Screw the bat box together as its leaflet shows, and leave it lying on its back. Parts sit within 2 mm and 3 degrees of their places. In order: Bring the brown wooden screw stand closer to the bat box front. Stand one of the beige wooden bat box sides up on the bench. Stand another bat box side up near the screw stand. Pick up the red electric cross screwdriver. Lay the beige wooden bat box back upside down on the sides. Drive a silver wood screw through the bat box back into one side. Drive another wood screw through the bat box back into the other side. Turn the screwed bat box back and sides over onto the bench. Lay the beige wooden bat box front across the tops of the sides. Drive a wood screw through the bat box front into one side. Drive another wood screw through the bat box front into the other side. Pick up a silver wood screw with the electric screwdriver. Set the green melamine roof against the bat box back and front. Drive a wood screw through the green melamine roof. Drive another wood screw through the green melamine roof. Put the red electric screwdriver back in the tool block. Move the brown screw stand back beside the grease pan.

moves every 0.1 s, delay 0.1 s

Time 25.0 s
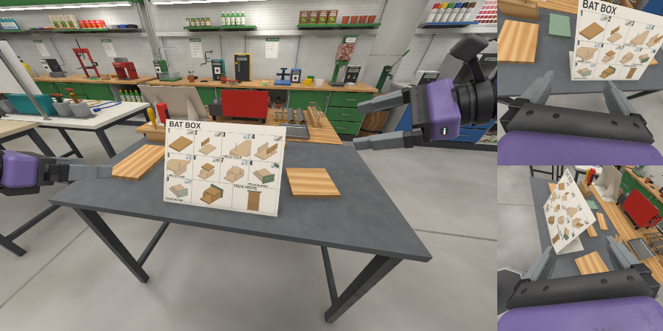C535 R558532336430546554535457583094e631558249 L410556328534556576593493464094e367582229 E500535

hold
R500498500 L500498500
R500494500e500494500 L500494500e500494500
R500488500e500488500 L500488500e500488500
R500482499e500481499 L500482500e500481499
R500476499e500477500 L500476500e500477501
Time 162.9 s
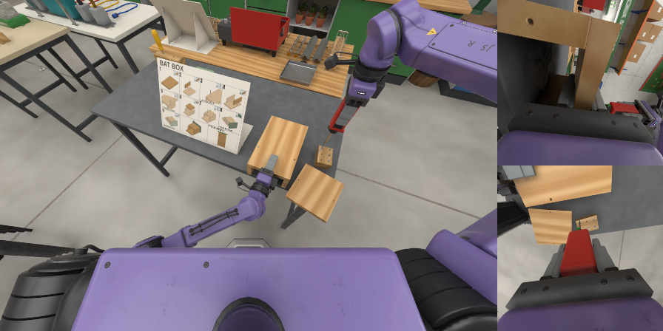C560 R566587344505600499535499594046e613533278 L525637339540500592500400500022e427639253 E500560

R445474481499501501500
R452491484499502501500
R463506487
R480512492500502500500
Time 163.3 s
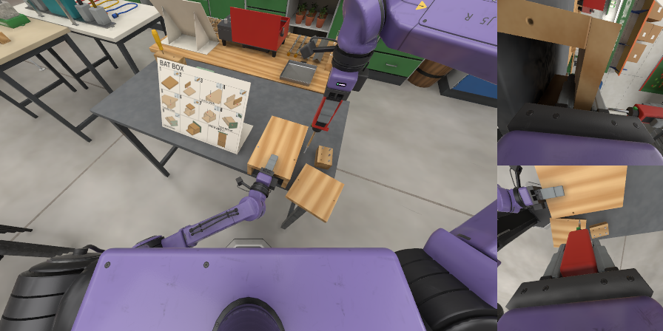C560 R548580337505600498537500593046e606528281 L525637339540500592500400500022e427639253 E500560

R491507497
hold
hold
hold
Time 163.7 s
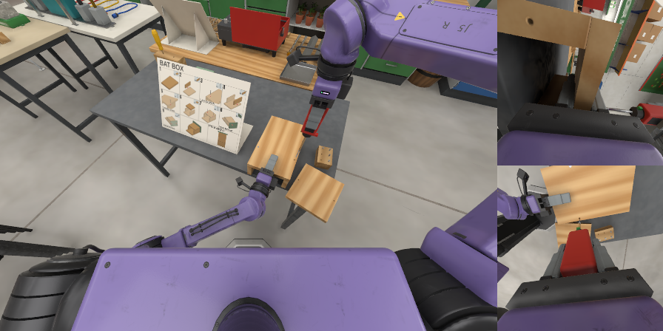C560 R544582336504600498538500593046e606529282 L525637339540500592500400500022e427639253 E500560

hold
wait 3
R500499500
hold
hold
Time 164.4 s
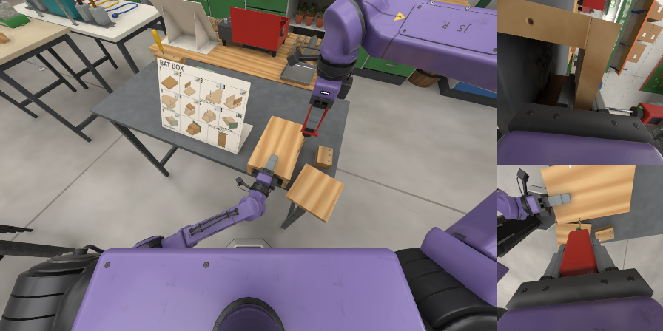C560 R544583336504600498538500593046e606529282 L525637339540500592500400500022e427639253 E500560

R500505500
R499509500
R499511500
R499509500
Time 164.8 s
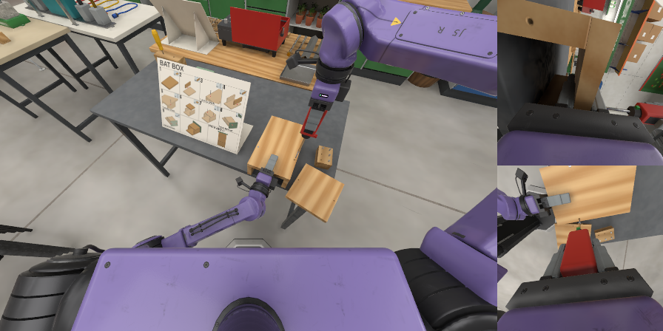C560 R544585336504600498538500593046e606530283 L525637339540500592500400500022e427639253 E500560

R500506500
R500506500
R500506500
R499507499
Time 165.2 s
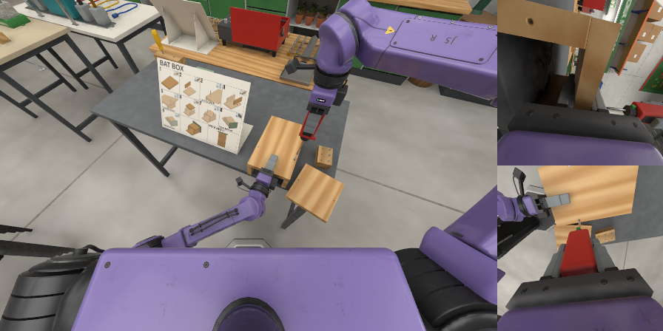C560 R544588336504600498538500593046e606531284 L525637339540500592500400500022e427639253 E500560

R499507499
R500506499
R500503500 L500500500
hold
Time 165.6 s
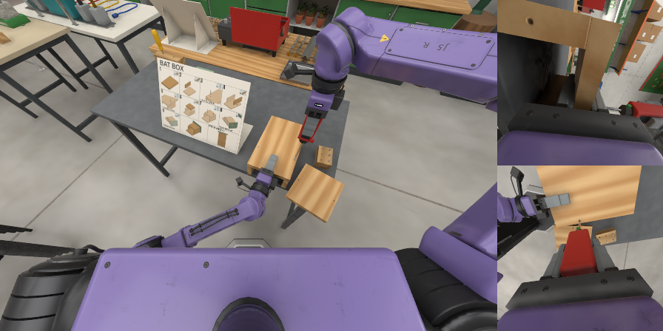C560 R544591336504600498538500593046e607532284 L525637339540500592500400500022e427639253 E500560

hold
hold
hold
hold
R500496500 L500496500
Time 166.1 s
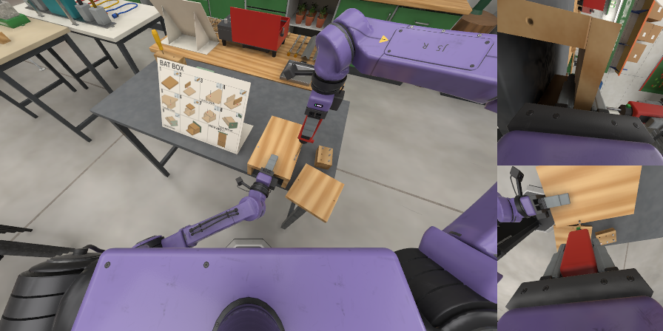C560 R544591336504600498538500593046e607532284 L525637339540500592500400500022e427639253 E500560

R500493500 L500494499
R500493500 L499493499
R499495500
R498498499 L499496500
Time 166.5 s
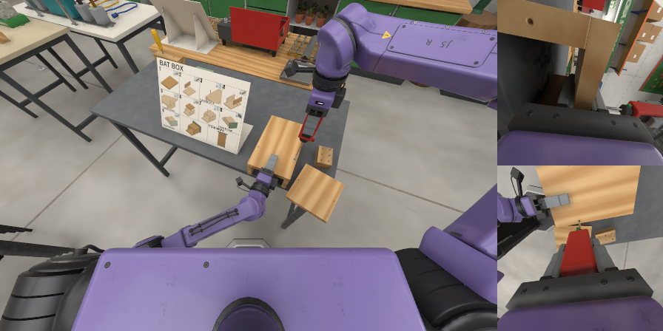C560 R544589336504600498538500593046e606531284 L524636339540500592500400500022e426639252 E500560

R499500499 L499499500
R499502499
R500503499 L500501499
R500502499 L500501499
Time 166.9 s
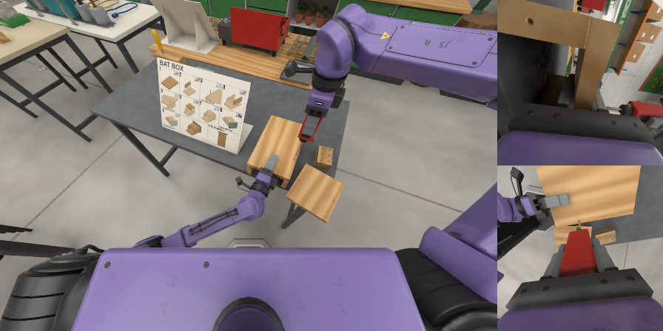C560 R544590336504600498538500593046e606531284 L524637339540500592500400500022e426639253 E500560

R500502499 L500501499
hold
hold
hold
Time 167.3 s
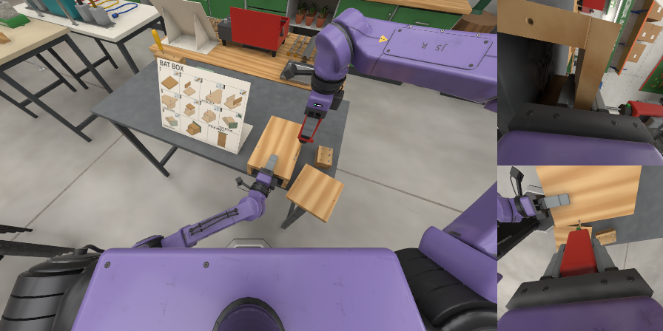C560 R544591336504600498538500593046e606532284 L524637339540500592500400500022e427639253 E500560

R500500499
R499502498499500501500
R499504498
R499505499
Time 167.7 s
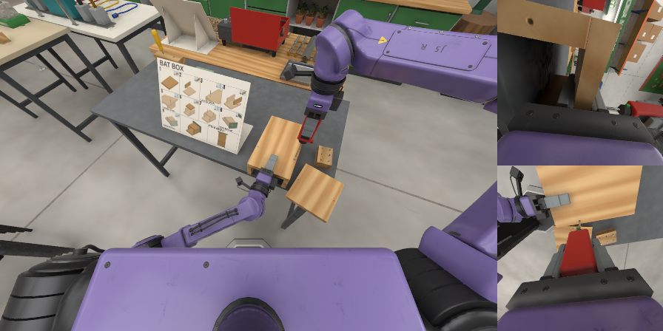C560 R544592336504600497538501593046e606532285 L524637339540500592500400500022e427639253 E500560

R500505500 L499500500
R500507501
hold
R500508501
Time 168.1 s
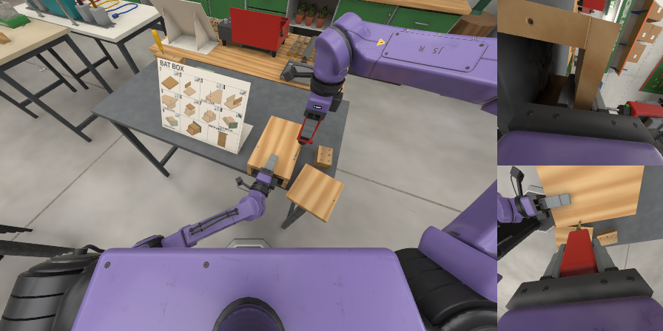C560 R544592337504600498538501593046e606532285 L524637340540500592500400500022e427639254 E500560

L500500501
hold
hold
R500508501
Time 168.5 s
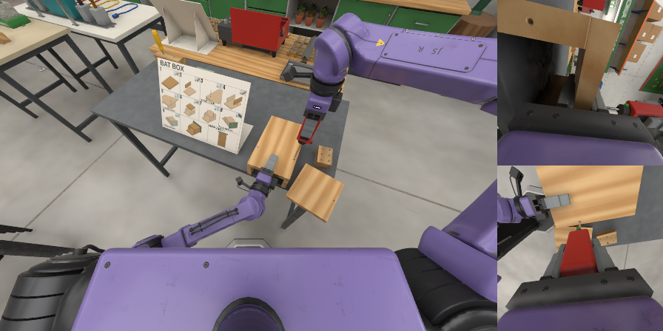C560 R544592337504600498538500593046e607532285 L525637340540500592500400500022e427639254 E500560

R500508501
hold
hold
hold
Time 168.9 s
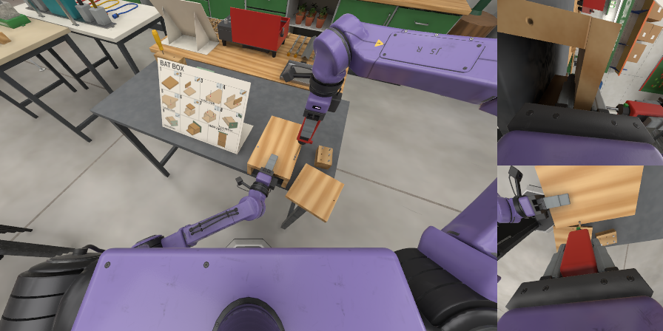C560 R544593337504600498537500593046e606532286 L525637340540500592500400500022e427639254 E500560

hold
hold
hold
R500506500
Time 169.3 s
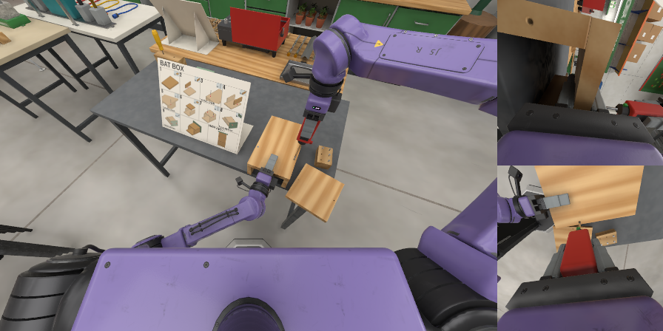C560 R544593337504600498537500593046e606532286 L524637340540500592500400500022e427639254 E500560

hold
R500507500
R500511501
R500513501 L500500502
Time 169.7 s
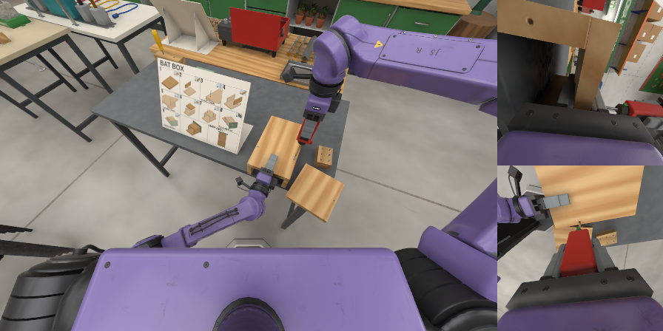C560 R544593337504600498537500593046e606533286 L524637340540500592500400500022e427639254 E500560

R500514501
hold
R501514501
hold
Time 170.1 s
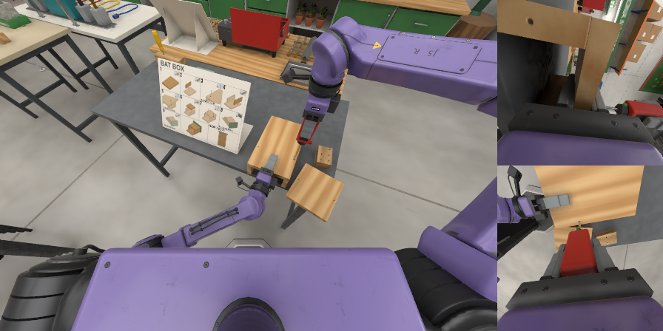C560 R544593337505600498537500593046e606533286 L525637340540500592500400500022e427639254 E500560

R501514501
hold
R501514501
hold
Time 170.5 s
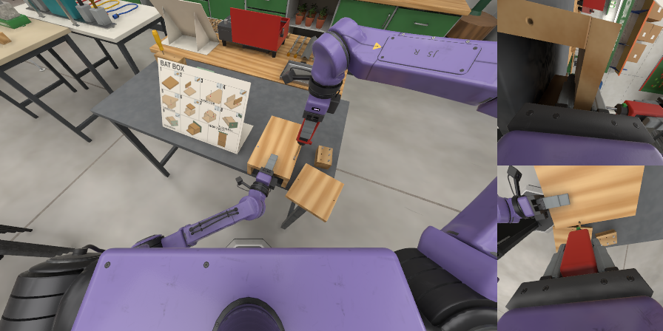C560 R544594337504600498537500593046e606533286 L525637340540500592500400500022e427639254 E500560

hold
R501514501
hold
hold
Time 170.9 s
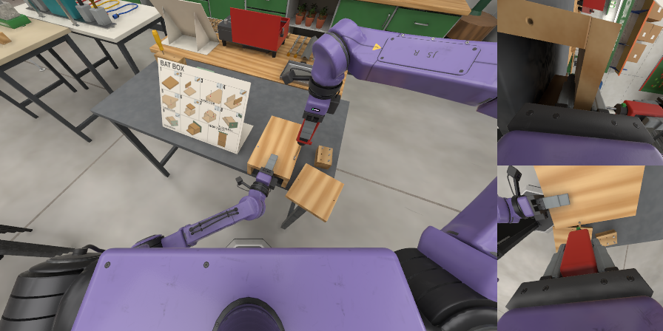C560 R544594337504600498537500593046e607533286 L525637340540500592500400500022e427639254 E500560

hold
R501513501
R501513501
R501513501
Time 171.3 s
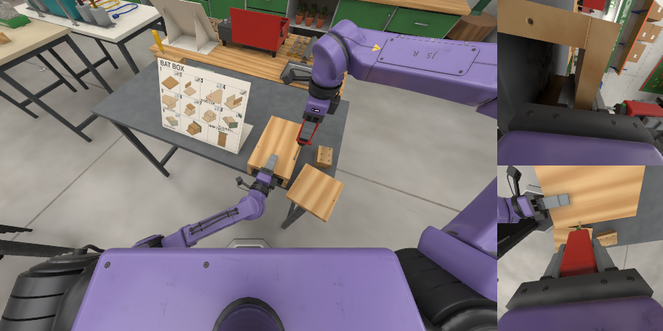C560 R544594337504600498537500593046e607533286 L525637340540500592500400500022e427639254 E500560

hold
R501513501
hold
R500513501
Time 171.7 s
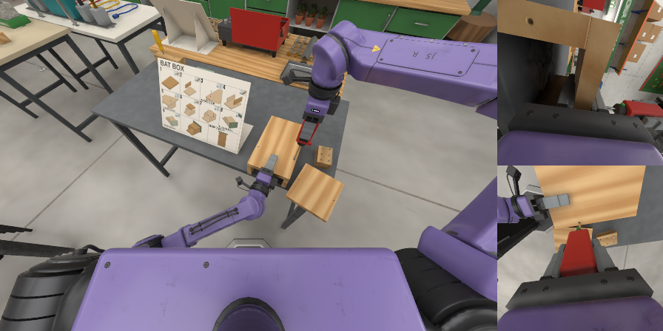C560 R544595337504600498537500593046e607533286 L525637340540500592500400500022e427639254 E500560

hold
R501513501
R501513501
hold
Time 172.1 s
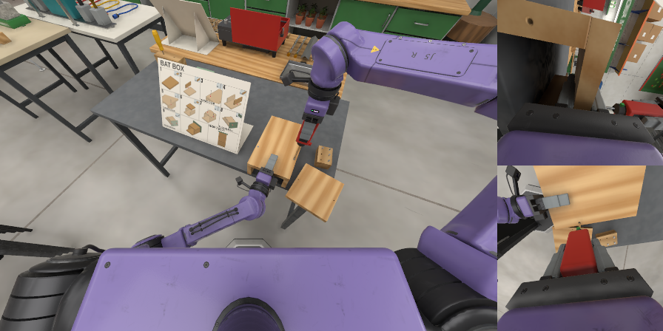C560 R544595337504600498537500593046e607533286 L525637340540500592500400500022e427639254 E500560

hold
R501513501
hold
hold
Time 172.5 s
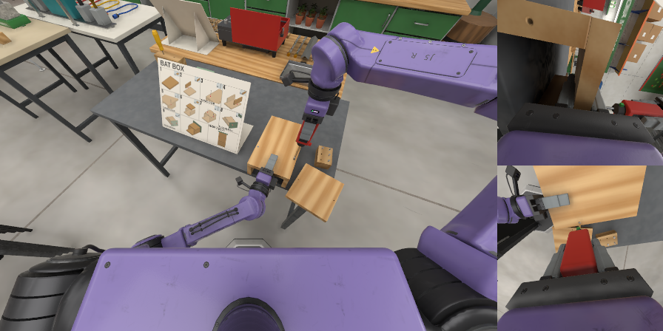C560 R544595337504600498537500593046e607534287 L525637340540500592500400500022e427639254 E500560

R501513501
hold
hold
hold
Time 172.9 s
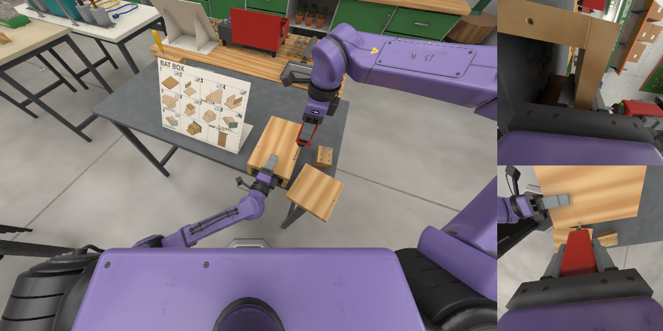C560 R544596337504600498537500593046e607534287 L525637340540500592500400500022e427639254 E500560

hold
hold
R501505500 L500500501
R500499499 L500500500
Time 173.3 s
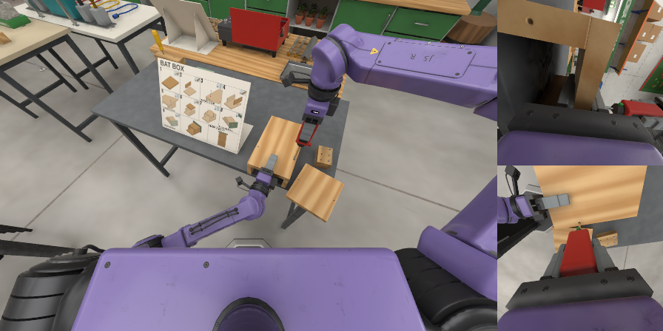C560 R544596337504600498537500593046e607534286 L525637340540500592500400500022e427639254 E500560

R500498499
hold
hold
hold
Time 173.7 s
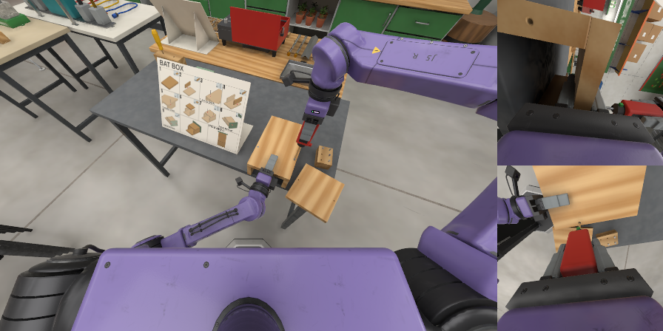C560 R544596336504600498538500593046e607533285 L524637339540500592500400500022e426639253 E500560

hold
R500507500 L500500501
R500513501 L500500502
R500514501
R500514501
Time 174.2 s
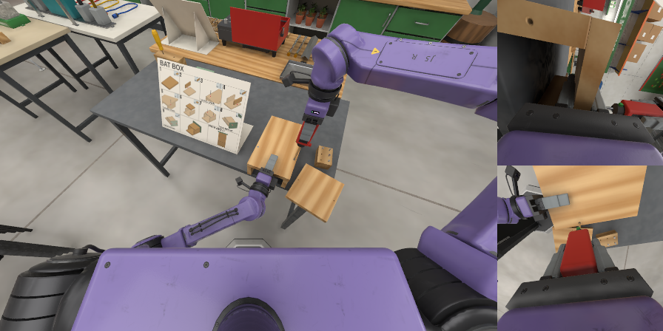C560 R544596337504600498537500593046e607534287 L525637340540500592500400500022e427639254 E500560

L500500503
hold
R501515501
hold
